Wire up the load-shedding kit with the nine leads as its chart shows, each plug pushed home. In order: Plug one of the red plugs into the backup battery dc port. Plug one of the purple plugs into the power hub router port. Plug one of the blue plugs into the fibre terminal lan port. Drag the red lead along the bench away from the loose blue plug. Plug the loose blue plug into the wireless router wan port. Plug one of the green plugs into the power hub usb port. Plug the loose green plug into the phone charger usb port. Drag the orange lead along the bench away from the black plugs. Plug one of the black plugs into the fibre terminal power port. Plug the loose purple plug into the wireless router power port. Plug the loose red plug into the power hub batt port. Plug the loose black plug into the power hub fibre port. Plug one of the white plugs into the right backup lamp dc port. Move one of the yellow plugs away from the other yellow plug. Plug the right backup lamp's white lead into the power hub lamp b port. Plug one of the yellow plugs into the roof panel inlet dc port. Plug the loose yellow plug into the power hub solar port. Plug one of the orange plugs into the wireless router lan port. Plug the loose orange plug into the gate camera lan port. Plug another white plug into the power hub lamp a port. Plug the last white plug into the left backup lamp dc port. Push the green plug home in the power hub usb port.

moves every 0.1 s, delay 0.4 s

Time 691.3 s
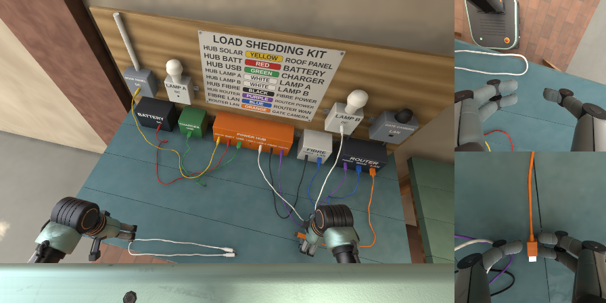C558 R569703290500600500465500406022t500479628i512519629m488519629e570625213 L417685288500600500400500501036t500527629i512474630m488474630e400612212 E500558

Ri500504502m500503502
Rt500503502i500498502m500498502
R501502499t500505501i500496501m500496501
hold
Rt500504500i500495500m500495500
Ri500496500m500496500
Rt500498501i500496501m500500501
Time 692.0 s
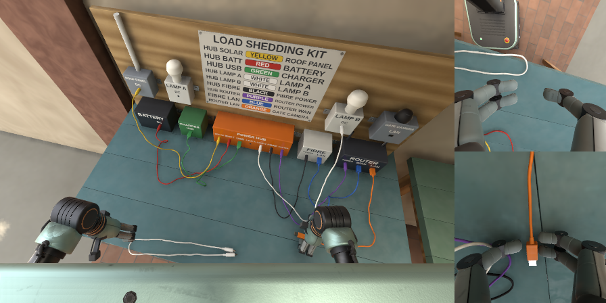C558 R569704290500600500465500406021t500480629i512519630m488519630e570625213 L417685288500600500400500501036t500527629i512474630m488474630e400612212 E500558

Ri500496501
Ri500496501
Ri500496501
Ri500496501
Rt500504498i500498499m500498499
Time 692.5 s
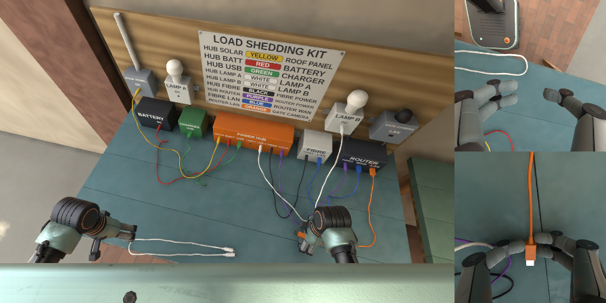C558 R569704290500600500465500406012t500484629i512512630m488514630e570625213 L417685288500600500400500501036t500527629i512474630m488474630e400612212 E500558

Rt500512494i500493495m500491496
Rt500519489i500487492m500485493
Rt500519488i500486491m500484492
R501500500
R501494500i500485492
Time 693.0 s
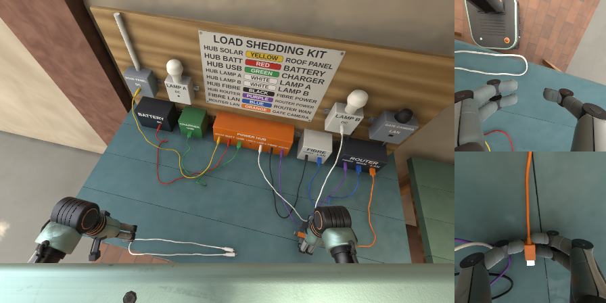C558 R569704290500600500465500406010t500484628i512508630m488514630e570625213 L417685288500600500400500501036t500527629i512474630m488474630e400612212 E500558

R502486500m500483491
R505478502500502500500t500519487i500485491
R511475506500506501500
R521474511500512502500
R530473514501517503500
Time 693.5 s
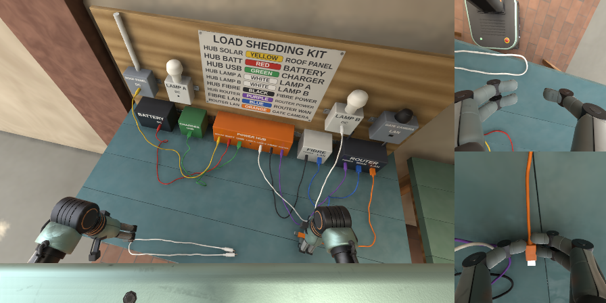C558 R569703290500600500465500406007t500486629i512508629m488514630e570624213 L417685288500600500400500501036t500527629i512474630m488474630e400612212 E500558

R535468509502522503500
R536464502502526503500
R533467499502526503500
R532472500502526502500
R534476506502528502500
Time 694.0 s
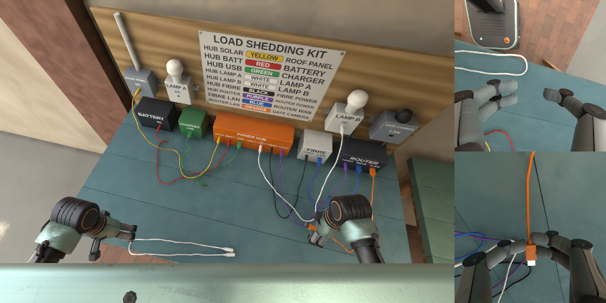C558 R579689294498600502447500415007t500486629i512508630m488514630e592619215 L417685288500600500400500501036t500527629i512474630m488474630e400612212 E500558

R540480517503531502500
R545484526504533502500
R547485531504533502500
R545485533504531501500
R540485535503527500500
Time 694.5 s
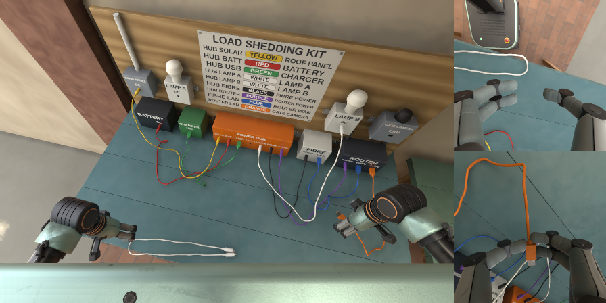C558 R596674297496600507414500450007t500486629i512508630m488514630e626592221 L417685288500600500400500501036t500527629i512474630m488474630e400612212 E500558

R536485537503524500500
R532485539502520499500
R529485541500516499500
R523487540497510500500
R517487539494506501500
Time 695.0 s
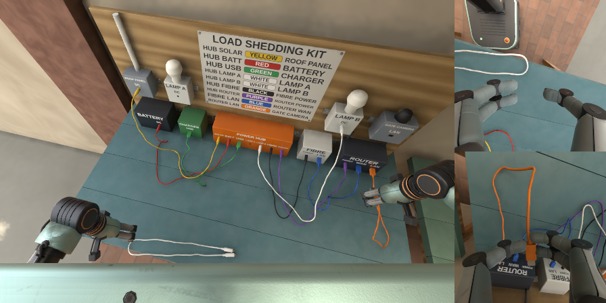C558 R620667314500599515400500502007t500486629i512508630m488514630e633583232 L416685288500600500400500501036t500527629i512474630m488474630e399612212 E500558

R512487537492503501500
R509487535491502501500
R507489530491500501500
R504491521493499501500
R501495509
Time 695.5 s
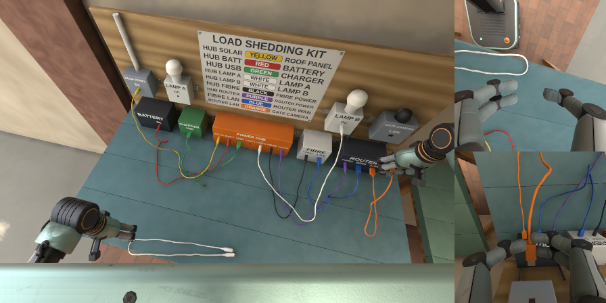C558 R633660335501600510403499525007t500486629i512508630m488514630e620601253 L416685288500600500400500501036t500527629i512474630m488474630e399612212 E500558

R500497501499500499500
hold
hold
hold
hold
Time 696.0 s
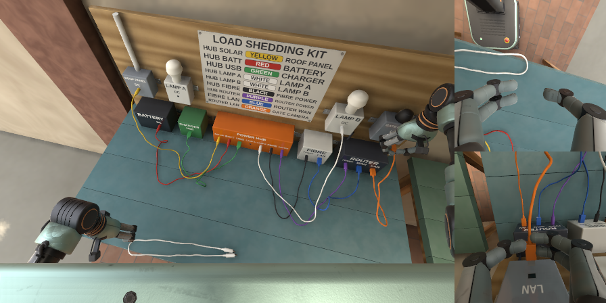C558 R636656345499600498403499525007t500486629i512508630m488514630e613601270 L417685288500600500400500501036t500527629i512474630m488474630e400611211 E500558

hold
hold
R499499498
hold
hold
